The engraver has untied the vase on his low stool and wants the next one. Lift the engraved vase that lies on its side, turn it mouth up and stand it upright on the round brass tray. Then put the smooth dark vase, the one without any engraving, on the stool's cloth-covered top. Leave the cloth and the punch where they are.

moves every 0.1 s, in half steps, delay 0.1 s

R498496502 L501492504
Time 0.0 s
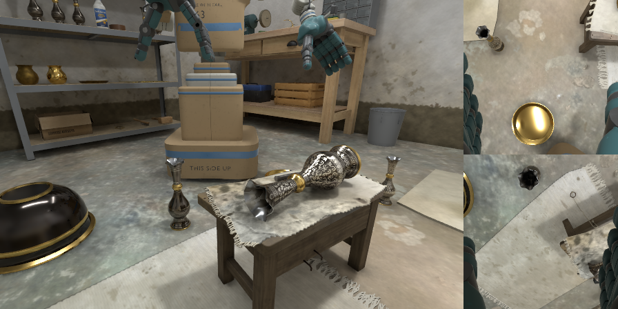C519 R460487422500600500600500497156t500404681i543593684m514593684r486593684l457593684e433449496 L586493489527588461417500444156t500597680i543407683m514407683r486407683l457407683e613373549

L504492503
L504490499498496502500
R499498504 L507488493493490503500
L513486488489486504500e504508509
L516482479484480507500e513520519
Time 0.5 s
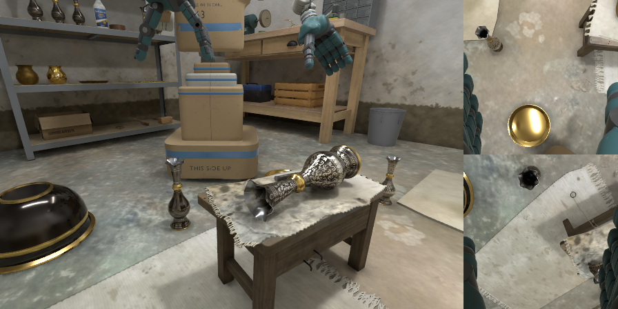C519 R460487422500600500600500497156t500404681i543593684m514593684r486593684l457593684e433449496 L587493487527587459420497440156t500597680i543407683m514407683r486407683l457407683e613374549

L520478473482474511500e515526525
L522476470479470512500e515532527
L525476466475466513500e517542530
L528476463472460517500e518554534
L528476461471456521500e519566538
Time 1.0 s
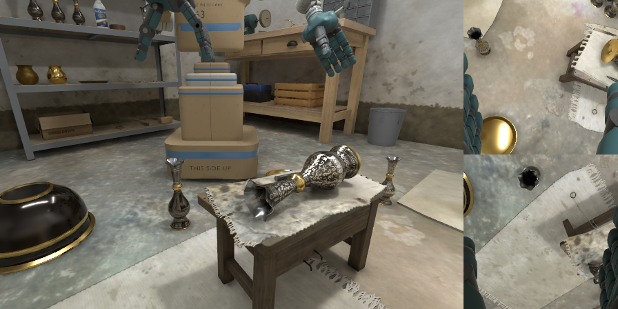C519 R460487422500600500600500497156t500404681i543593684m514593684r486593684l457593684e433449496 L593488477531581451445473421156t500597680i543407683m514407683r486407683l457407683e618384557

L528478463471454525500e519578540
L525482464468452528500e514594542
L521486463468450530500
L517492465469448535500
L509498465470448537500
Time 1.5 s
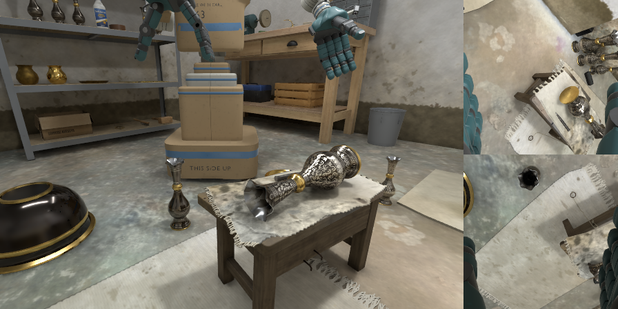C519 R460487422500600500600500497156t500404681i543593684m514593684r486593684l457593684e433449496 L598486466533576445490444417156t500597680i543407683m514407683r486407683l457407683e621401565

L503504466472448537500
L494510466476450540500
L484514466478452540500
L476516467480454541500
L466520467482456541500
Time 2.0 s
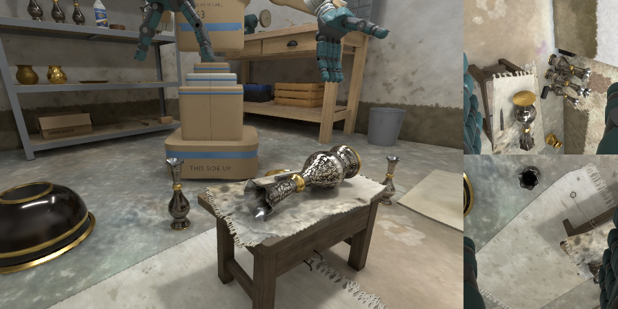C519 R459487422500600500600500497156t500404681i543593684m514593684r486593684l457593684e433449496 L597490456532576444549436441156t500597680i543407683m514407683r486407683l457407683e617431566

L459520468484460540500
L453520470488462538500
L447520471491466537500
L445518471493472535500
L446514475496476532500
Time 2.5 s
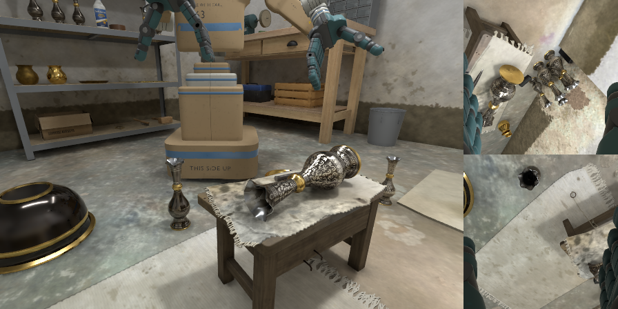C519 R459487422500600500600500497156t500404681i543593684m514593684r486593684l457593684e433449496 L585497447523580445586456473156t500597680i543407683m514407683r486407683l457407683e604456559

L449510478497478526500
L453506481498482522500
L458504486498488520500
L467502491499490514500
L479500494500494510500
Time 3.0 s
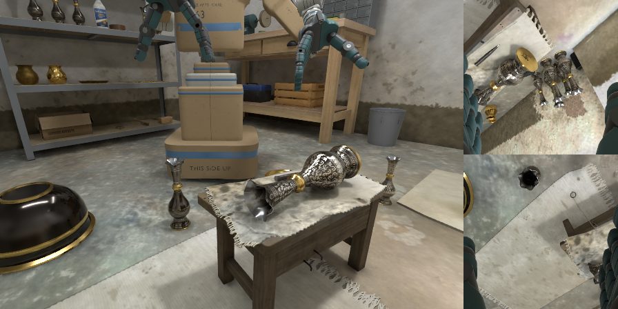C519 R459487422500600500600500497156t500404681i543593684m514593684r486593684l457593684e433449496 L572500441514583447597477490156t500597680i543407683m514407683r486407683l457407683e592467551

L488498498
hold
hold
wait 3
L500494502
L500492502
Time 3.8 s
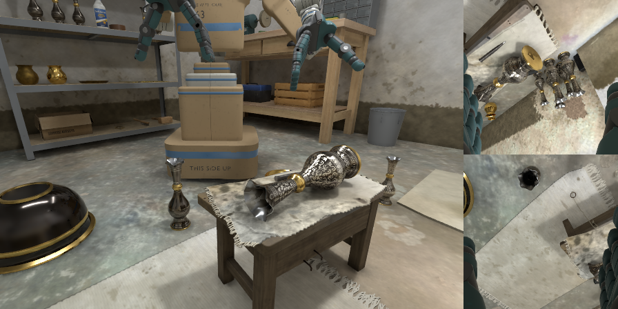C519 R460487422500600500600500497156t500404681i543593684m514593684r486593684l457593684e433449496 L570500441513584447598480491156t500597680i543407683m514407683r486407683l457407683e590469549

L500492502
hold
hold
R478500498498502498500 L495496493497492504500t500496500i500504500m500504500r500504500l500504500
R457506492495504495500 L489496484496486507500t500490500i500510500m500510500r500510500l500510500
R441512488493504493500 L485496475498482512500t500488500i500512500m500512500r500512500l500512500
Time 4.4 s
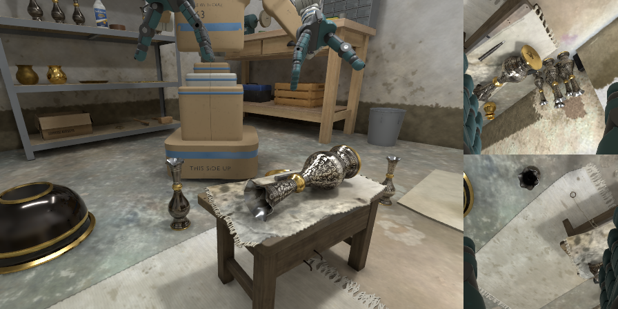C519 R458487422500600500600500496156t500404681i543593684m514593684r486593684l457593684e432450496 L570500440513584447598481493156t500596680i543407684m514407684r486407684l457407684e590469549

R437512488493504493500 L483496470497478516500t500489500i500511500m500511500r500511500l500511500
R431510488493504495500 L480496466495474517500t500490499i500511500m500511500r500511500l500511500
R426512492493504495500 L477496463495472517500t500490500i500511500m500511500r500511500l500511500
R420512494491504494500 L476496459494470519500t500490500i500511500m500511500r500511500l500511500
R415510496491504496500 L474496456494470519500t500490500i500511500m500511500r500511500l500511500
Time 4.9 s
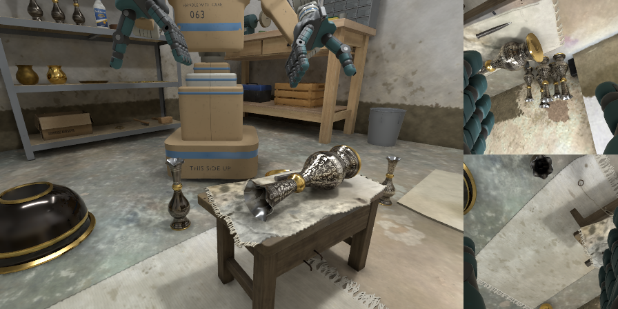C519 R441491418506600493599493493156t500404681i543593684m514593684r486593684l457593684e418456498 L565500431512584447599495515129t500580681i543425684m514425684r486425684l457425684e581473540

R413508499491504496500 L474496458494470519500t500490500i500511500m500511500r500511500l500511500
R410506503488504498500 L474494458494470519500t500490500i500511500m500511500r500511500l500511500
R409504509488502498500 L474494458494470519500t500490500i500511500m500511500r500511500l500511500
R410502513490500500500 L474494456494468519500t500490500i500511500m500511500r500511500l500511500
R411500517490500500500 L474496458494468519500t500490500i500511500m500511500r500511500l500511500
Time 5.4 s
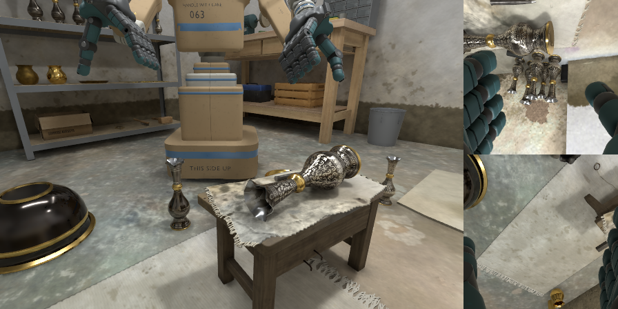C519 R418493418510598483599489491156t500404681i543593684m514593684r486593684l457593684e398462504 L558500419512584447589514543100t500568681i543441684m514441684r486441684l457441684e569475529

R415498520489500502500 L472496458494470519500t500490500i500511500m500511500r500511500l500511500
R418494525489498502500 L472496458494470519500t500490500i500512500m500512500r500512500l500512500
R421492527489496502500 L472494458494468519500t500489500i500505500m500505500r500505500l500505500
R427490530491494504500 L469494459494468519500t500489500i500505500m500505500r500505500l500505500
R435488532491494504500 L471494460492470519500t500489500i500503500m500503500r500503500l500503500
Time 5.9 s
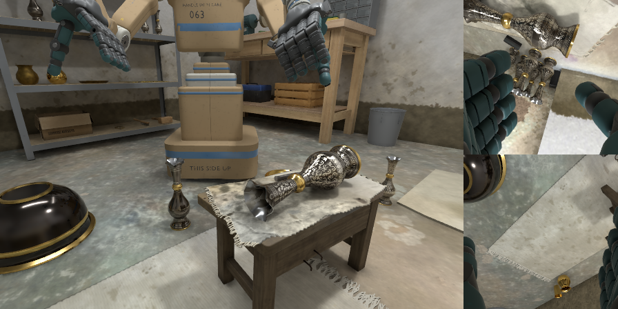C519 R395493423509596474599489494156t500404681i543593684m514593684r486593684l457593684e377465515 L551500407513584447568531566072t500555681i543457684m514457684r486457684l457457684e559473518

R442486535493494505500 L471494460492470519500t500499499i500503499m500503499r500503499l500503499
R446486538495492505500 L471494460494468519500t500493498i500506499m500506499r500506499l500506499
R454486538495492505500 L469494459494468519500t500496500i500501500m500501500r500501500l500501500
R460486539495490505500 L471496462494470519500t500495499i500502500m500502500r500502500l500502500
R468486539497490506500 L471494462494470519500t500489498i500503499m500503499r500503499l500503499
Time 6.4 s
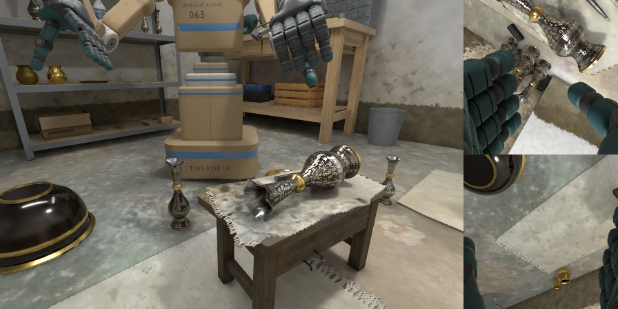C519 R379490432507594468600493501156t500404681i543593684m514593684r486593684l457593684e360462528 L542500395514584447538545581058t500546680i543462683m514462683r486462683l457462683e549468508

R474484538497490506500 L471492462494468519500t500499500i500499500m500499500r500499500l500499500
R479486535499490506500 L470494464494468519500t500500501
R481488533499492504500 L470494464493470517500t500502501
R486490530499492504500 L470494466493470517500
R491490527499492504500 L470492466494468519500
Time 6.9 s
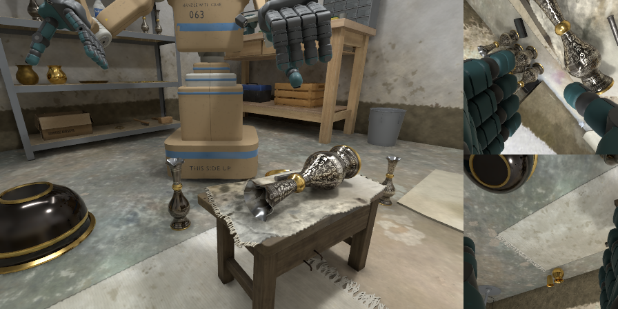C519 R372488442505594466599498510156t500404681i543593684m514593684r486593684l457593684e348457539 L534499384516584448505552585056t500543680i543461683m514461683r486461683l457461683e540461498

R497492516 L472492466494468519500
R499494506 L470492468492470519500
L471492472492472519500
L474490475493472517500
L478490479493476513500
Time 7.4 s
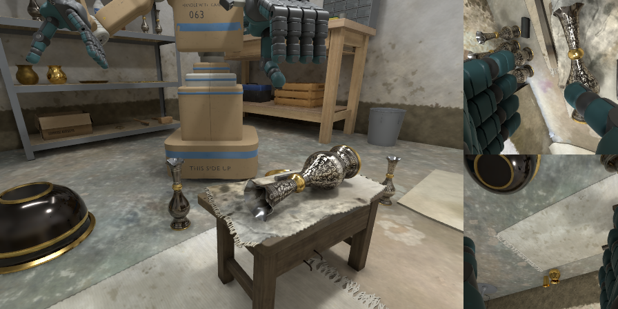C519 R371487445505594466599500514156t500404681i543593684m514593684r486593684l457593684e345455542 L525498374517584448468554577056t500543680i543461683m514461683r486461683l457461683e530449489

L481494484496482511500
L486494489496486509500
L491492492496488507500
L496494499
hold
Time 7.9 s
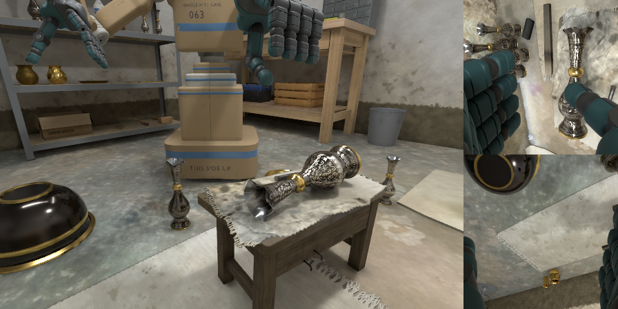C519 R371487445505594466599500514156t500404681i543593684m514593684r486593684l457593684e345455542 L521498369518584448452553569056t500543680i543461683m514461683r486461683l457461683e526443485

hold
hold
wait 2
R501494504
R501492504
hold
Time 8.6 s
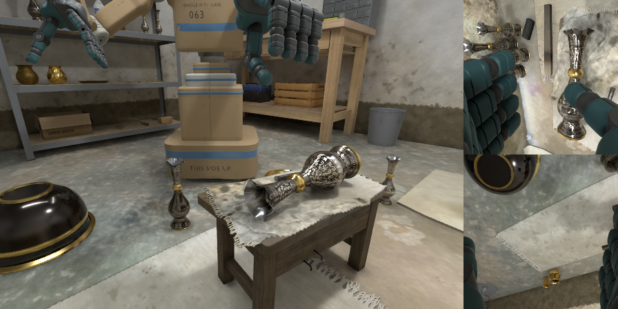C519 R371487445505594466599500514156t500404681i543593684m514593684r486593684l457593684e345455542 L521498369518584448452553570056t500543680i543461683m514461683r486461683l457461683e526443485

hold
hold
L501498504
R502506502e508516489 L501508504e496498491
R502522502502500500500e504528491 L501524504e496518491
R500538502e500538490 L501540504e498540489
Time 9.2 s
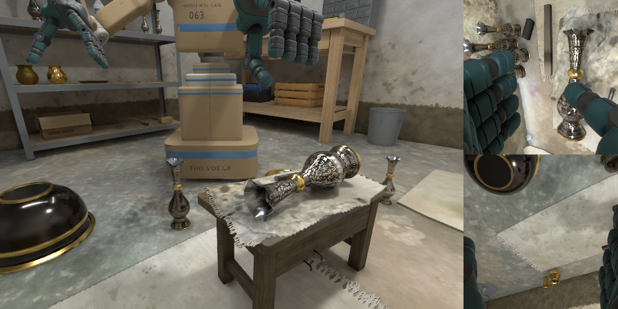C519 R371488446505594466599500514156t500404681i543593684m514593684r486593684l457593684e345455542 L521499369517584448452553570056t500543680i543461683m514461683r486461683l457461683e526444485

R500544502e498542491 L501548504e500550490
R500548502500500500500e499546496 L501552504502500500500e500550490
R500544502e497544493 L503546505e500550490
R502540502e495540493 L501540504e500552490
R502536502e493538493 L501538504e500552492
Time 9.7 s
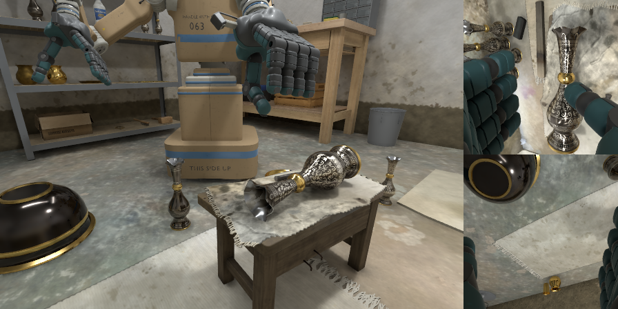C519 R371502446505594467599500514156t500404681i543593684m514593684r486593684l457593684e342465542 L521514369517584449452552570056t500543680i543461683m514461683r486461683l457461683e527460485

R500536502e493538493 L502538502e500550490
R500538502e494538491 L502538502e500550490
R500538502e494536491 L502538502e500552490
R500536502e492534490 L502538502e500552490
R500536502e491534492 L502538502e500552490
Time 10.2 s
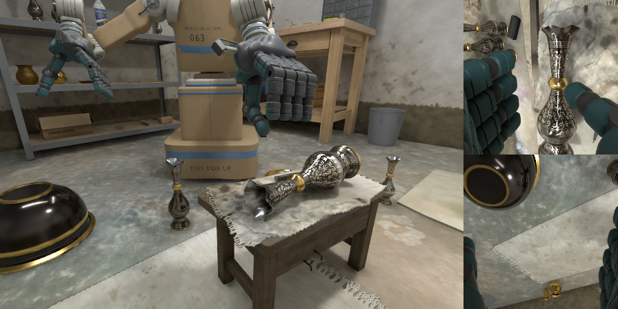C519 R371514446505594467599500514156t500404681i543593684m514593684r486593684l457593684e337473542 L521527370517584449452552570056t500543680i543461683m514461683r486461683l457461683e529480484

R500536502e491532492 L500536502e500552490
R502536502e491532492 L500534502e500552490
R500532502e489528492 L502532500e500552490
R500528502e487520491 L502528500e502550488
R500518500498500500500e482510488 L502518500498500502500e502548488
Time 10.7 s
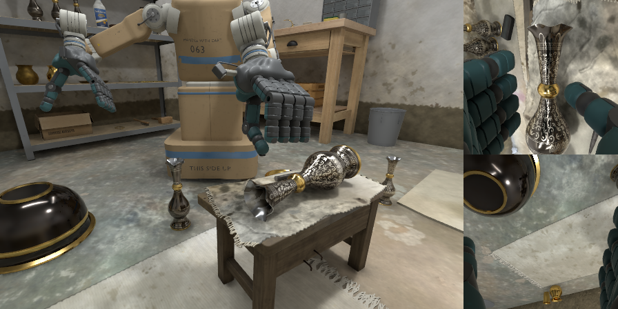C519 R371524446505594467599500514156t500404681i543593684m514593684r486593684l457593684e333477541 L521536370517584449452553570056t500543680i543461683m514461683r486461683l457461683e530493483

R500506500e489506492 L500502500e500528490
L500492500
R497492504 L500488500498500500500
L502500502
hold
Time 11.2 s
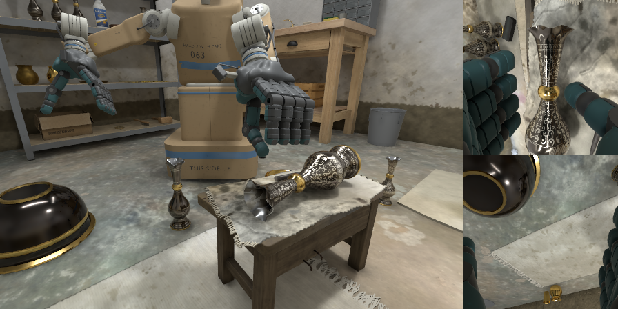C519 R371526446505594466599500514156t500404681i543593684m514593684r486593684l457593684e329474541 L521537369517583448452553569056t500543680i543461683m514461683r486461683l457461683e531500482

hold
L501520496497504506500
L500542490494508509500
L505558483496508509500
L505556474496506507500
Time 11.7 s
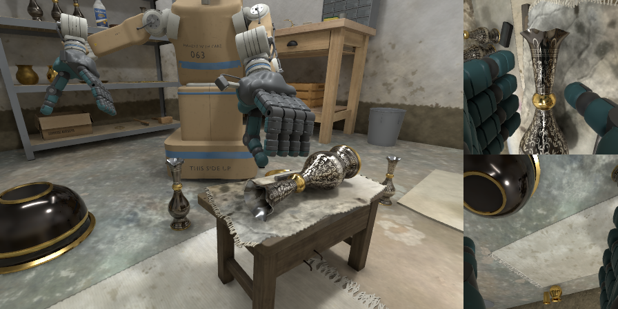C519 R371526446505594466599499514156t500404681i543593684m514593684r486593684l457593684e329475541 L520543367512583445452553570056t500543680i543460683m514460683r486460683l457460683e532501483

R500496502 L506552471
L506548471
L507538475
L506530481
L505520487
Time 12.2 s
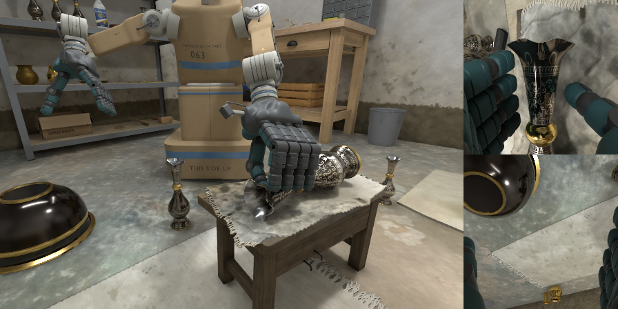C519 R371526445505594466599500514156t500404681i543593684m514593684r486593684l457593684e329475541 L522557359509583445452552570056t500543680i543460683m514460683r486460683l457460683e531495478

L504514493
hold
L503508505
L503506505498500500500t500503501
hold
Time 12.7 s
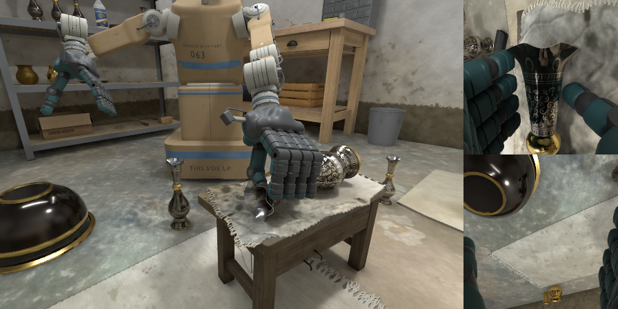C519 R371526446505594466599499514156t500404681i543593684m514593684r486593684l457593684e329475541 L522559357509583445452552570054t500541680i543460683m514460683r486460683l457460683e529490475

Lt500504501
hold
Lt500505501
hold
Lt500506501
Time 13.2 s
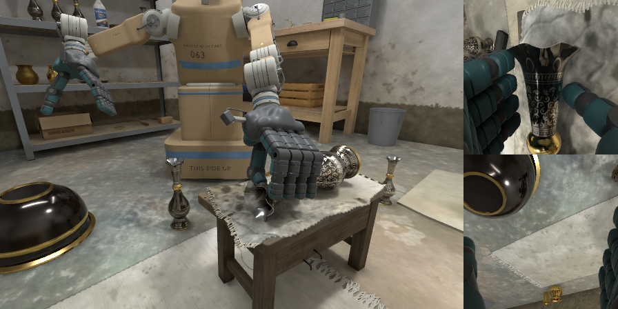C519 R371526446505594466599499514156t500404681i543593684m514593684r486593684l457593684e329475541 L522559357509583444452552570054t500541680i543460683m514460683r486460683l457460683e529491475

hold
Lt500507502
hold
hold
Lt500507501
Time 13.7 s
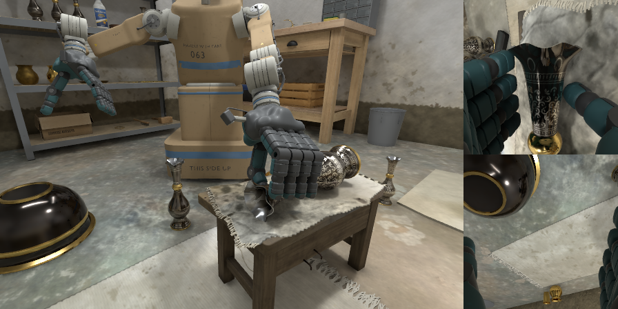C519 R371526446505594466599499514156t500404681i543593684m514593684r486593684l457593684e329475541 L522559357509582444452553570055t500542680i543460683m514460683r486460683l457460683e529491475

hold
Lt500507501
hold
hold
hold
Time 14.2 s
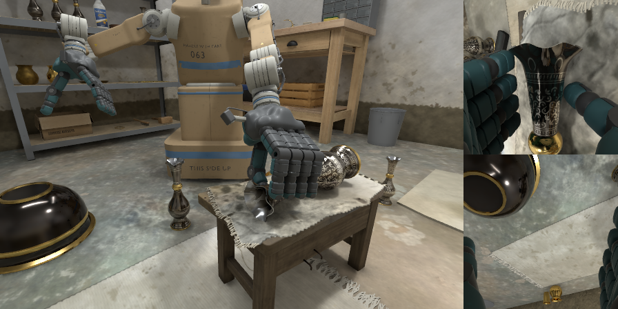C519 R371526446505594466599500514156t500404681i543593684m514593684r486593684l457593684e329476541 L522558356509582444452553570056t500542680i543460683m514460683r486460683l457460683e529491475

Lt500507501
hold
hold
hold
Lt500508501
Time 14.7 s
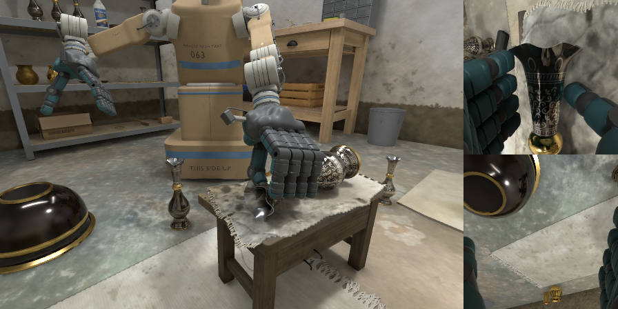C519 R371526446505594466599499514156t500404681i543593684m514593684r486593684l457593684e329475541 L522558356509582444452553570056t500542680i543460683m514460683r486460683l457460683e529491475

hold
L500506508
L500502512
L500500512t500498500i500504500m500504500r500504500l500504500
L500502508t500490500i500510500m500510500r500510500l500510500
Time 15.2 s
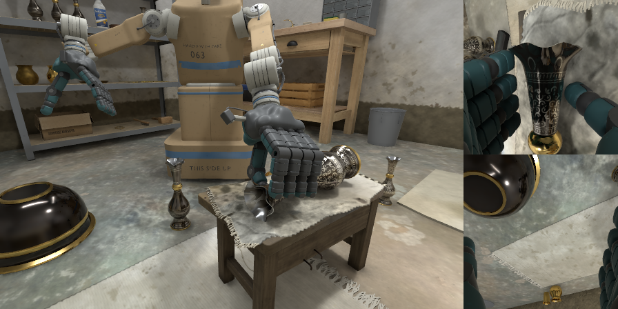C519 R371526445505594466599499514156t500404681i543593684m514593684r486593684l457593684e329475541 L522558357509582444452553570057t500543681i543461683m514461683r486461683l457461683e530491475

L501506504t500488500i500512500m500512500r500512500l500512500
L502504502t500488500i500507500m500512500r500512500l500512500
L502502502t500501500i500496500m500512500r500512500l500512500
Lm500513500r500513500l500513500
L503504505t500492498i500503499m500503499r500503499l500503499
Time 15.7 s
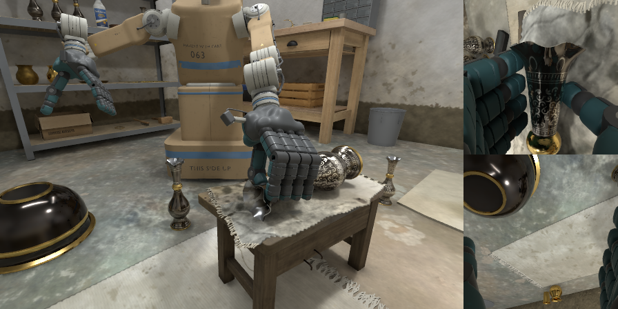C519 R371526446505594466599500514156t500404681i543593684m514593684r486593684l457593684e329475541 L522559357509582444452553570040t500538681i543471684m514471684r486471684l457471684e529491475

L501506504t500482496i500505498m500505498r500505498l500505498
Lt500475493i500508497m500508497r500508497l500508497
L501506504t500476493i500509497m500509497r500509497l500509497
L503504505
L503500505t500480494
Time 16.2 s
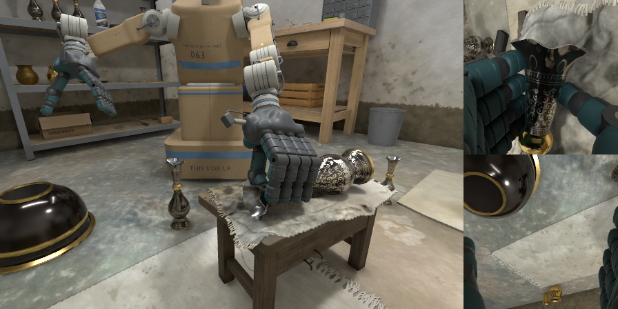C519 R371526445505594466599499514156t500404681i543593684m514593684r486593684l457593684e329475541 L522560356509582444451553569032t500531679i543473683m514473683r486473683l457473683e529491475

hold
L503500505
hold
hold
L503498507
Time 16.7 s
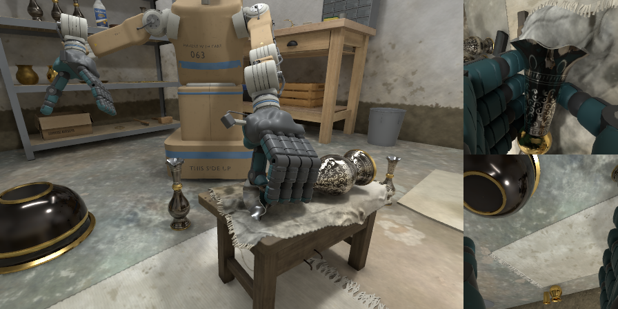C519 R371526445505594466599500514156t500404681i543593684m514593684r486593684l457593684e329475541 L522560356508582444451553570032t500531679i543473683m514473683r486473683l457473683e529490474

L505490507497500504500
L506476509494500509500
L507452514489500512500
L509430518487500516500
L516414523488502520500
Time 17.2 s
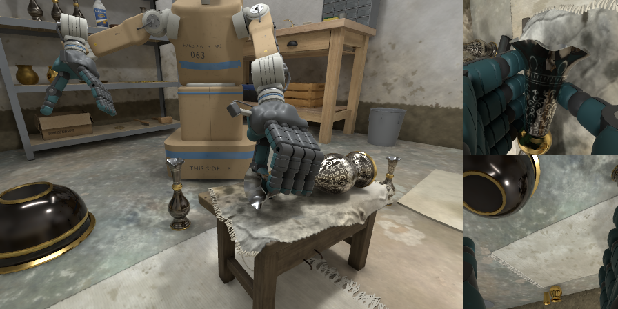C519 R371526445505594466599499514156t500404681i543593684m514593684r486593684l457593684e329475541 L523555358502579439447552567032t500531679i543473683m514473683r486473683l457473683e534497479

L520402531489504522500
L518428524493502515500
R500496502 L506466509
L500492502i500508498m500508498r500508498l500508498
R500496502 Lt500490498i500507499m500506499r500506499l500508499
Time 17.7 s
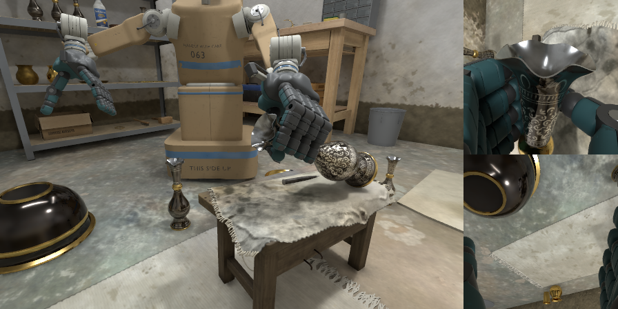C519 R371526445505594466599499514156t500404681i543593684m514593684r486593684l457593684e329475541 L526539363491575434441550564015t500520676i543479682m514479682r486479682l457479682e547504487

Li500507498m500506499r500506499l500508498
Lt500493499i500506499m500505499r500505499l500507499
Lt500493498i500506499m500505499r500505499l500506499
hold
L501490504500500502500t500492497i500505499m500504499r500504499l500505499
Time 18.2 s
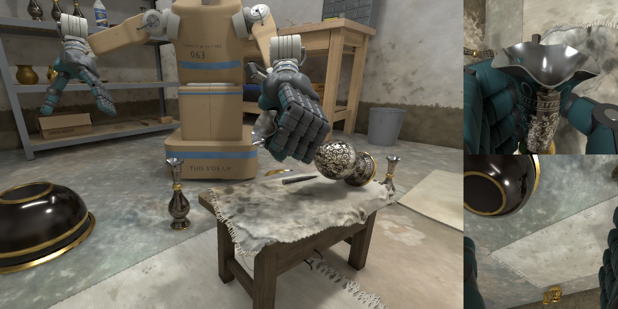C519 R371526445505594466599500514156t500404681i543593684m514593684r486593684l457593684e329475541 L526539363491575434442550564005t500516676i543485681m514485681r486485681l457485681e546504487

L507474514498502508500t500491497i500505499m500504499r500504499l500505499
L516456523496502511500
R500494502 L519448528495502513500m500504499r500504499
L519446530497502516500i500505499m500504499r500504499l500505499
R500496502 L529434540498504520500t500493498i500505499m500504499r500504499l500504499
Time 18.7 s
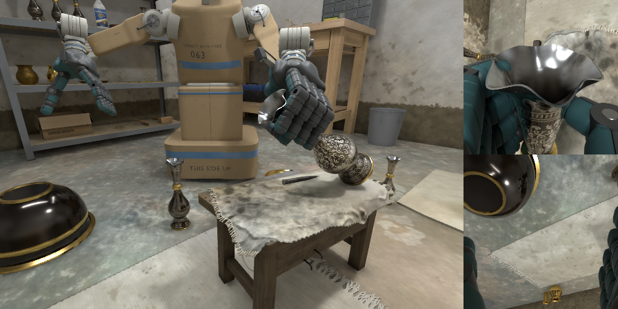C519 R371526445505594466599499514156t500404681i543593684m514593684r486593684l457593684e329475541 L529531368484572432439547564000t500512675i543488681m514488681r486488681l457488681e554505490

L541422553500506522500t500495499i500505499m500503500r500503500l500503500
L550422557500508522500
L557432554501510525500t500496499i500504499m500502500r500502500l500502500
L563446551500512529500t500493498i500503500m500503500r500503500l500503500
L566452548498514530500
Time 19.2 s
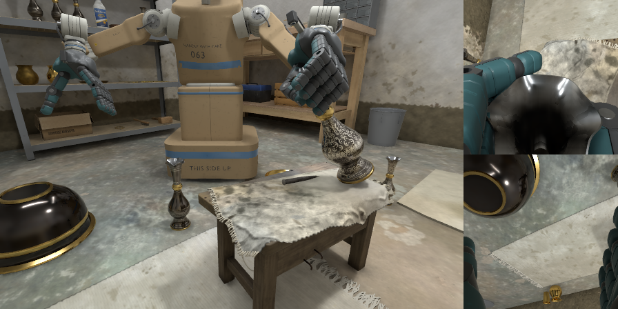C519 R371526445505594466599499514156t500404681i543593684m514593684r486593684l457593684e329475541 L540513381466566433434535567000t500509675i543491681m514491681r486491681l457491681e578499499

L570454540498516530500
L569450532499516528500t500493497i500504499m500504499r500504499l500504499
L564444525499516526500t500492497
L560440518497518524500
L550440514496516520500i500504499m500504499r500504499l500504499
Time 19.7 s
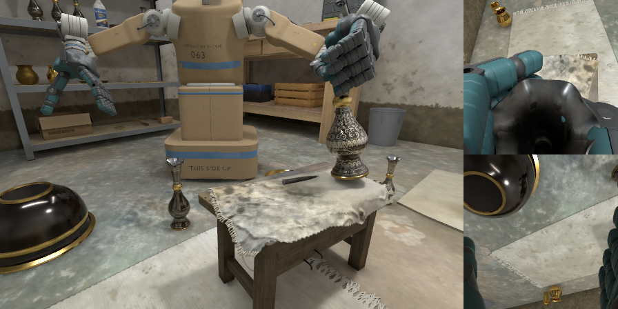C519 R371526445505594466599500514156t500404681i543593684m514593684r486593684l457593684e329475541 L557501390441552439438518576000t500509675i543492681m514492681r486492681l457492681e601483512

L535446509497514516500
L515464505t500491496
L504484503i500504499m500504499r500504499l500504499
L499492504500500498500
hold
